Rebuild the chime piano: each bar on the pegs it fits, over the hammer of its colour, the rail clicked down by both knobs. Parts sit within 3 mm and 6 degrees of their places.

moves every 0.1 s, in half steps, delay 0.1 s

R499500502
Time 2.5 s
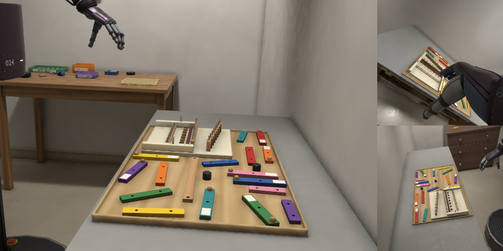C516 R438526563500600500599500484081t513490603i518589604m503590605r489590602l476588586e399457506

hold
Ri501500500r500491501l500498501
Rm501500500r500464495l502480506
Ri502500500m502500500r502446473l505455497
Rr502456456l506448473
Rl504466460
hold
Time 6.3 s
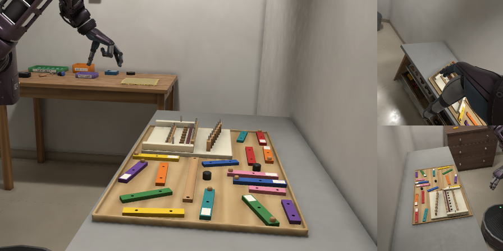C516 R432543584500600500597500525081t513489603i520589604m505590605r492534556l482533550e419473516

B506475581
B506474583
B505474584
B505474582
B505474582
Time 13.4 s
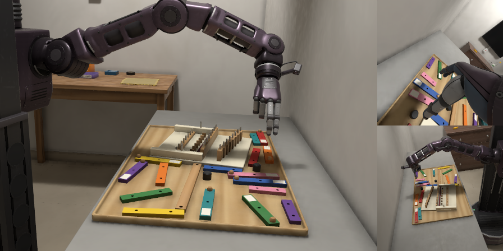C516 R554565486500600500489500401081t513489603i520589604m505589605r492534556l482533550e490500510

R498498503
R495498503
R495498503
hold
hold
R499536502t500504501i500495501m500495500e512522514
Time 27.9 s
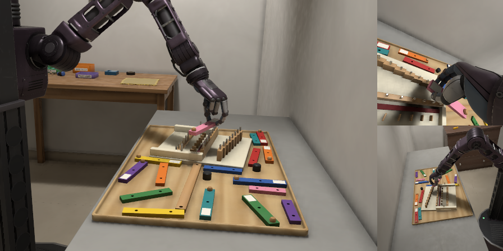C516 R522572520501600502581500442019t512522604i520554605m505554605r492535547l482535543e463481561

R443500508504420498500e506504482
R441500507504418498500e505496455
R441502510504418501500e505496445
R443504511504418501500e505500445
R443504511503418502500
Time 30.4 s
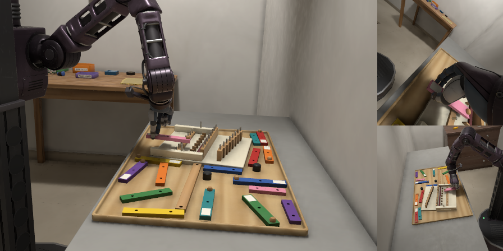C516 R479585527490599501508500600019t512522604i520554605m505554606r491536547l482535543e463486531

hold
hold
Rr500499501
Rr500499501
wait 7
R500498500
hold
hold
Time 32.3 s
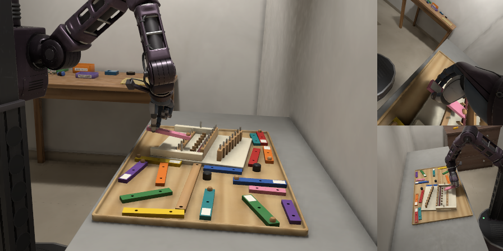C516 R479578526490599501508500600019t512522604i520554605m505554606r491534550l482535543e461483533

R525478461500518503500
R532492449500522503500e502518461
R529500454500520503500e501520460
R517502468500514503500
R508518486499508502500
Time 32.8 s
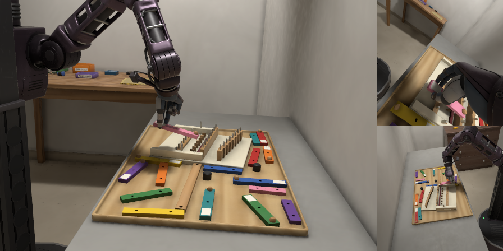C516 R486574516488599503522500597019t512522604i520554605m505554606r491534550l482535543e460484529

R502536497
R500548503
R499546502
R499530502
hold
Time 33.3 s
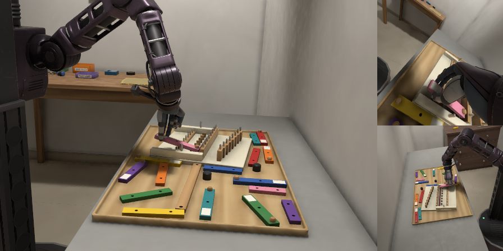C516 R486583515487599503525500597019t512522604i520554605m505554606r491534550l482535543e463490525

hold
hold
hold
R496502502497500488500
R493506502494500475500
R493508502
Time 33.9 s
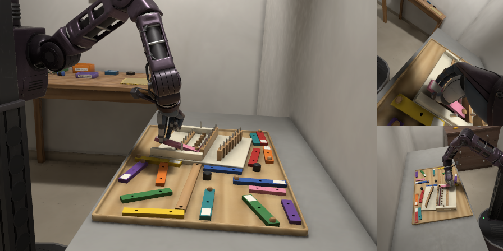C516 R487584515490599502525500597019t512522604i520554605m505554606r491534550l482535543e463490524

R496508502497500490500
R500510503
R500510503500500500500
hold
R499502502
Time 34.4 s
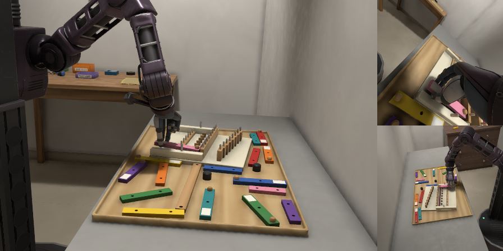C516 R486587515499600500525500597019t512522604i520554605m505554606r491534550l482535543e461489522

hold
hold
Rt500507499i499496499m500496499r500499501
Rt500502500i500499500m500499500r500500501
Rt500499500i500501500m500501500r500501500
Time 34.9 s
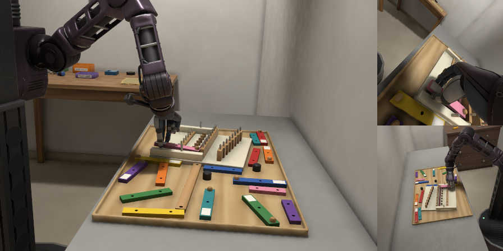C516 R486587515499600500525500597019t512522605i519554605m505554606r491534550l482535543e461489522

Rt500497500i500503500m500503500r500501499
R499500502t500495500i500505500m500505500
Rt500492500i500508500m500509499r500500502l500499503
Rt500492500i500505500m500506499r500498503
Rt500493500m500503499l501498505
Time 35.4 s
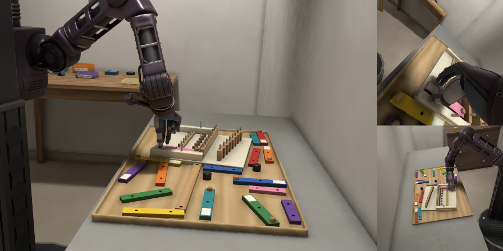C516 R486587515499600500525500597031t512517605i520561605m505562606r492534551l482534544e461489522

R499494502r500499502l500500503
R499470502t501498500m500499500r500500502
R498444503t501502500l500500501
R499442507t500504500l500500501
R502458517r500501501
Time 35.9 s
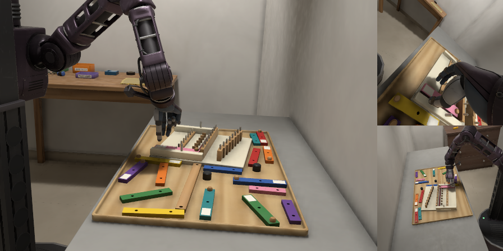C516 R486580515499600500525500597036t513513605i520562605m505562605r492533554l482534548e459486524

R511480541l500500501
R520492572r500501501l501499501
R526498594t500501500l501500501
R529500606l501500501
R531500613501500498500e509490547
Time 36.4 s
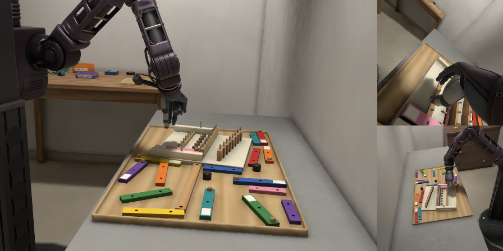C516 R490576527499600500525501597033t512516605i520562605m505562605r492534555l482533550e457480531

R531500613e511494547
R531498613501498498500e510496546
R530498610e509500543
R529498602e509502540
R525500588e511506534
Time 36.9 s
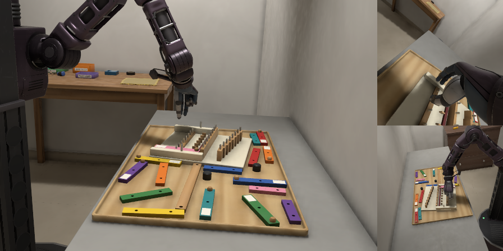C516 R498576555499600500524501597033t513516605i520562605m505562605r492534555l482533550e459478543

R516512558e514512518
R507524531501500498500e517518501
R501536508e521526486
R499540502e522528482
R498528499e517522488
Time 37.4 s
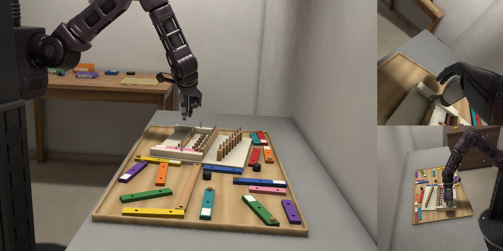C516 R502582568499600500524500597033t513516605i520562605m505562605r492534555l482533550e463482547

hold
R499500502
hold
hold
R497508500
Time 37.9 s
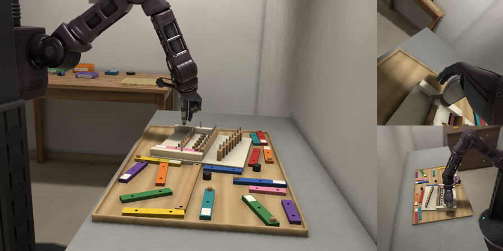C516 R502585568500600500524500597033t513516605i520562605m505562605r492534555l482533550e465484546

R497518500
R497522500
R499520502
R499520502
R497520500500500497500
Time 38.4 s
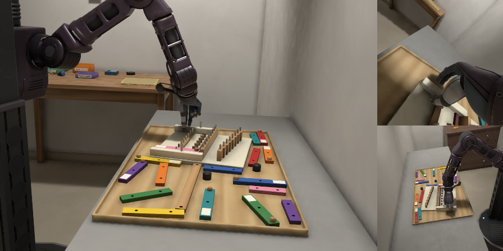C516 R502589568499600500524500597033t513516605i520562605m505562605r492534555l482533550e467487544

R497514500
hold
hold
hold
Rt500505500i500495500m500495500
hold
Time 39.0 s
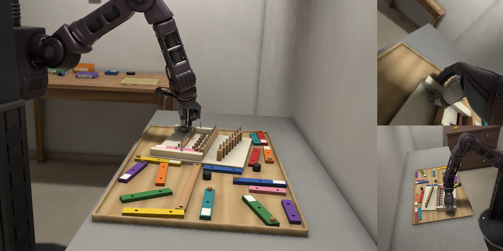C516 R502591568501600500524500597033t513516605i520562605m505562605r492534555l482533550e468489542

Rt500505500i500495500m500494500
Rt500505500i500495500m500494500
Rt500505500i500495500m500494500
Rt500504500i500495500m500494500
Rt500505500i500495500m500494500
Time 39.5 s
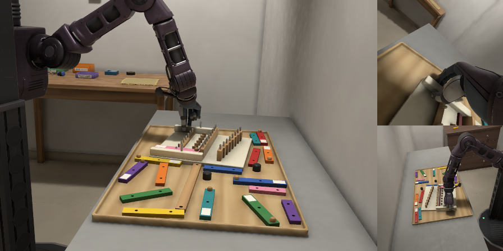C516 R502591568501600500524500597016t513524605i520553605m505553606r492534555l482533550e468489542

Rt500500499i500495500m500499500
Rt500503500i500499500m500498499
Rt501512497i499496498m499494497r500500499l500500499
Rt502521493i499492496m499490495r500500497l500500498
Rt503525490i498489496m499487494
R496500502i498489496l500500498
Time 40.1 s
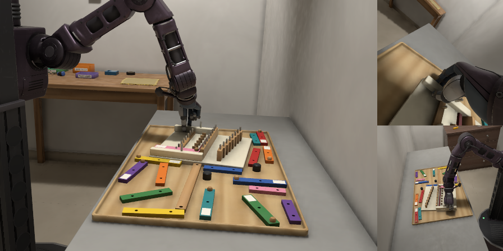C516 R502591568501600500524500597012t513526605i520551605m505551606r492534554l482533549e468489542

R493498505500498500500i498488496r500500498l500500498
R487498510r500500498
R479498517499496502500t503524490r500500498l501500498
R470498522502492501500
R465498528502490501500t505526490i499491496m500490495r500500498l500501498
R464498533502490501500
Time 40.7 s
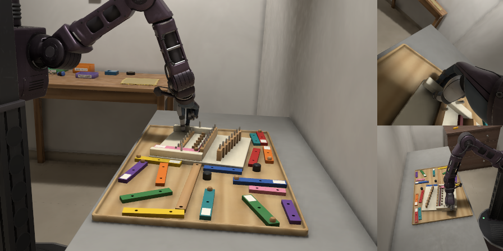C516 R499591569500600499521500598012t510524605i519548605m505548605r492534551l483533546e468488542

R462498536502490501500
R460500535502490501500t510528489i499494498m500493497r500501498l500500498
R459498536502490501500
R462498536502490501500e501498506
R466500534502492501500t511529489r500501499l500501499e502500507
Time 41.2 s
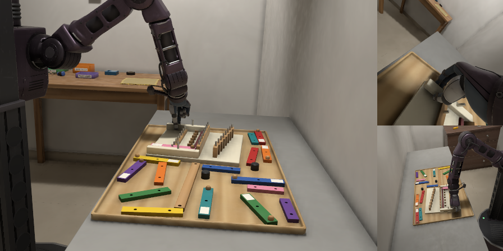C516 R492591575501600499513501599012t508522605i520547604m505547604r492535548l482534543e466487542

R469500529502492501500
R472500526
R480500520502496501500
R485500513t511529489m499494497r499501500
hold
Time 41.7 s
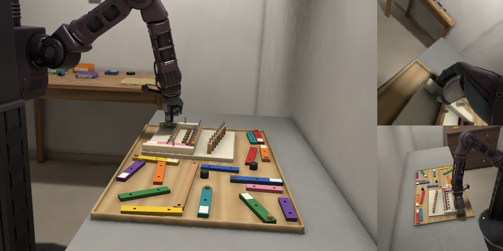C516 R487591580501600499509501600012t509522605i520547604m505547604r492535547l482535542e466486542

hold
hold
R497498500t506516496i499497499m500497499
R502498494t499500500i500500501m501500500
Rt499497500i500502500m500502500
R500500497t499495499i500503499m500503499
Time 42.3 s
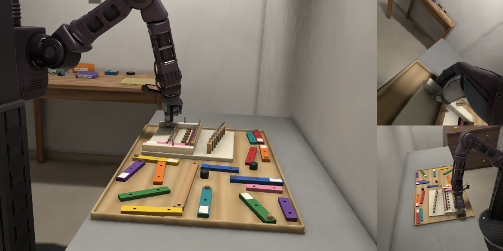C516 R487591580500600500508500600013t511523605i520549605m505548605r491536547l482535542e466486542

Rt500491499i500510499m500512499r500500501l500500501
R500498497t501494500i500514500m500515500r500498505l501498504
R498486499t502497500i500511501m500511501r500499503l500499503
R499470502t502501500i500505501m500504501r500499505l501498505e483478505
R498454503r500499504l500500503e472468503
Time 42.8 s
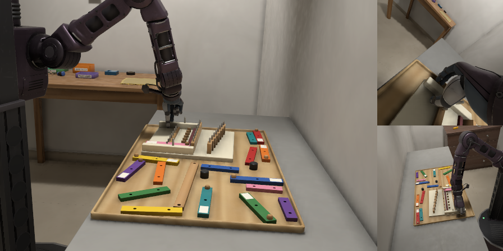C516 R487590579500600500508500600035t511514605i520562605m505562605r491535550l482534545e466486543

R496446502i500499500e468464503
R497462500t500501500r500499502l500500501e478474503
Rl501499502e492490501
Rr500500501
R499500502
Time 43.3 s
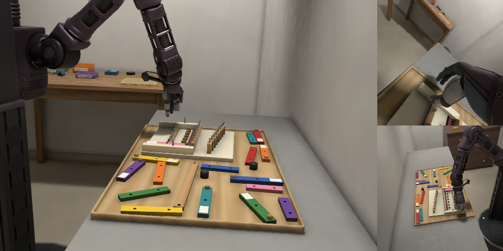C516 R487581579500600500508500600034t512516604i520562605m505562605r491533555l482533549e460479543

hold
R497492500
R499478502e488488496
R506472499500510500500e483484489
R521476496500530500500e485488480
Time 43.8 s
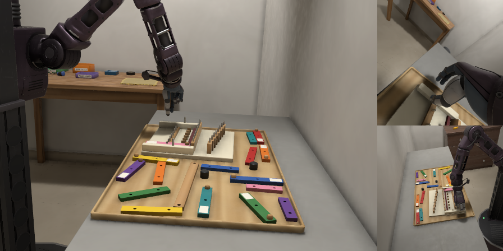C516 R487580579500600500508500600033t512516604i520562605m505562605r491534555l482533550e459478543

R537486491500550500500e491496475
R553494488500566500500e496508459
R562498485500576497500e502528423
R560500486498572499500
R550500485499558502500e513582376
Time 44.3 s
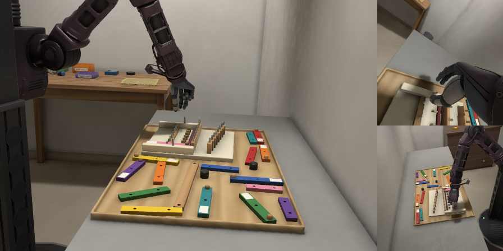C516 R496576577500600500544500590033t512516604i520562605m505562605r491534555l482533550e457478534

R547500489500550500500e514576414
R553498491500552497500
R567498489500558497500
R581498485498562499500
R589500481498562499500
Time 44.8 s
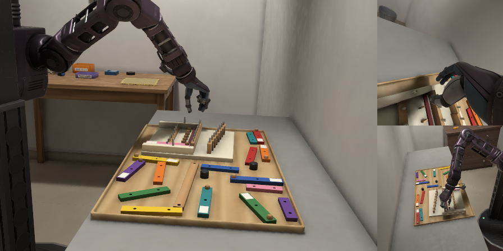C516 R510577573500600500582500557033t512516604i520562605m505562605r491534555l482533550e460494515

R593500479498556499500
R593498479501546498500
R591498478501538498500
R590500479498530499500
R590500479498524499500
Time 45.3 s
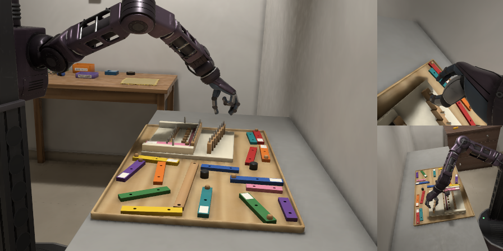C516 R533576568500600500599500513033t512516604i520562605m505562605r491534555l482533550e469502521

R592506480498516499500
R593514479500510497500
R584540480500506497500
R572564483
R545570487498500499500
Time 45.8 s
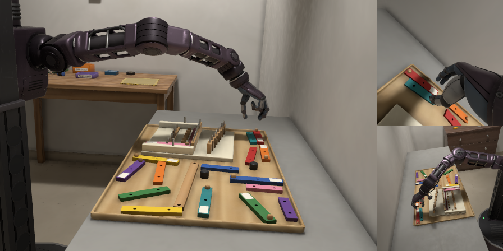C516 R558580562500600500600500496033t512516604i520562605m505562605r491534555l482533550e477519529

R522556494498500499500
R506530499
hold
hold
hold
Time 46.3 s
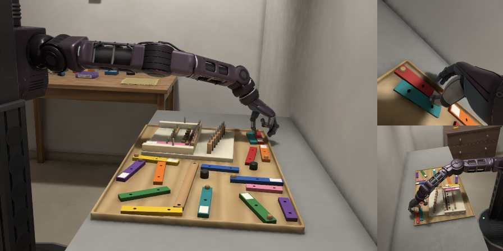C516 R564591560500600500600500495033t512516604i520562605m505562605r491534555l482533550e480533534

hold
hold
hold
R496498499
hold
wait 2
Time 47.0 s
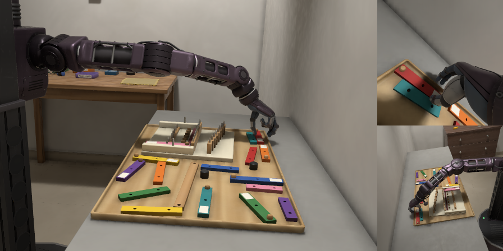C516 R564591560500600500600500495033t512516604i520562605m505562605r491534555l482533550e480532534

R500500500499500492500
R498506499500498484500
R496508499499498482500
R492510501501500483500
R489506504500500490500
